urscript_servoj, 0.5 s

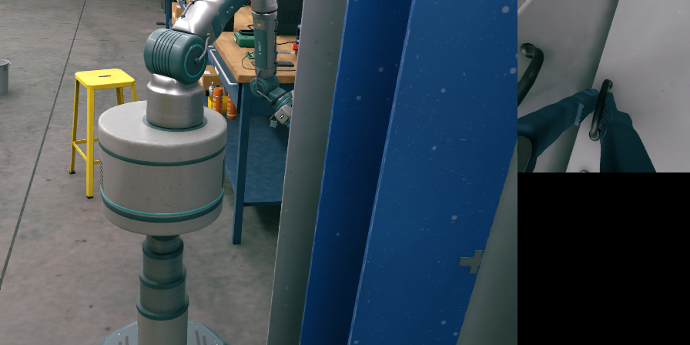R joints -45 57 113 93 -55 -12, 513 198 902, 62 -54 -57, 66 75 0, 11. Torso joints 293. Camera -100 -1424 1583, 23 87 -43, 97 -22 8
servoj([-0.7902, 0.9925, 1.9769, 1.6260, -0.9632, -0.2108])
rq_move(224)
set_torso([0.293])

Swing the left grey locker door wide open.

servoj([-1.0235, 1.0134, 1.8760, 1.8802, -1.0086, -0.2947])
rq_move(255)
